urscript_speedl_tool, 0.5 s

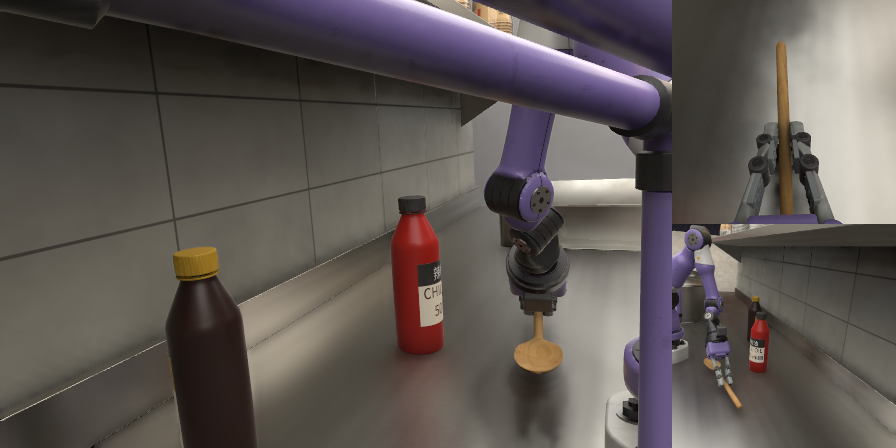R 259 246 651, 28 67 69, 93 0 -37, 11. Camera 1126, -1 16 99, 100 8 0

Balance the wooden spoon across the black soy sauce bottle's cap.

speedl(in_tool([0.049, -0.052, -0.103, -0.01, -0.01, -0.03]), a=5)
rq_move(255)
